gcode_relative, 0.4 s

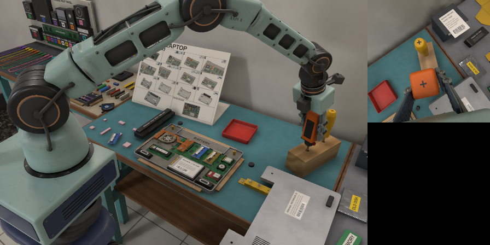R 585 -478 152, 31 -15 -94, -44 -90 0, 41. Base. Camera -277 -503 709, 72 41 -56, 49 -87 -2

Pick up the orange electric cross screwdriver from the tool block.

G91 G1 X-0.2 Y-0.2 Z0.1 A0.0 B0.0 C0.0 S31.7
